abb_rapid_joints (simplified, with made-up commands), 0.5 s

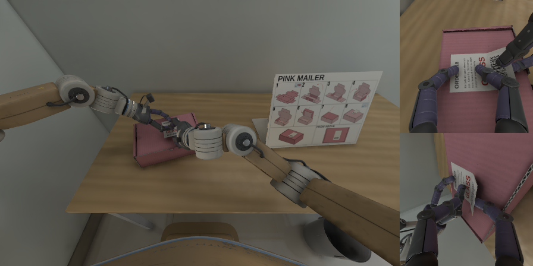R joints 45 -2 -54 103 -42 -70 -96, 447 103 110, 63 52 -57, -58 -18 -80, 22, tips 0 -18 146, 0 21 147. L joints 85 41 -90 86 -41 18 156, 512 128 94, 22 -72 -66, -96 -29 0, 28, tips 0 24 146, 0 -21 146. Torso joints 437. Base. Head 0 49. Camera 104 2 503, 65 0 -76, 0 -100 0
T_ROB_R: MoveAbsJ [44.8,-1.6,-53.8,102.5,-42.3,-70.4,-96.0], v10, fine, tool0;
T_ROB_R: g_MoveTo 22.3;
T_ROB_R: Set_thumb [0.0,-18.4,145.6];
T_ROB_R: Set_index [0.0,20.5,146.6];
T_ROB_L: MoveAbsJ [85.4,41.3,-90.3,85.6,-41.0,17.6,156.1], v10, fine, tool0;
T_ROB_L: g_MoveTo 28.5;
T_ROB_L: Set_thumb [0.0,24.1,145.8];
T_ROB_L: Set_index [0.0,-21.0,145.6];
Set_torso [437.3];
Set_base [0.0,0.0,0.0];
Set_head [0.1,49.0];

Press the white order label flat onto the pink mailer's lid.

T_ROB_R: MoveAbsJ [41.4,-2.7,-51.0,106.9,-47.1,-74.4,-94.9], v40, fine, tool0;
T_ROB_R: g_MoveTo 19.5;
T_ROB_R: Set_thumb [0.0,-19.1,145.7];
T_ROB_R: Set_index [0.0,17.2,146.0];
T_ROB_L: MoveAbsJ [85.1,41.0,-90.5,85.5,-41.1,17.3,156.2], v10, fine, tool0;
T_ROB_L: g_MoveTo 3.5;
T_ROB_L: Set_thumb [0.0,11.2,141.8];
T_ROB_L: Set_index [0.0,-4.3,140.4];
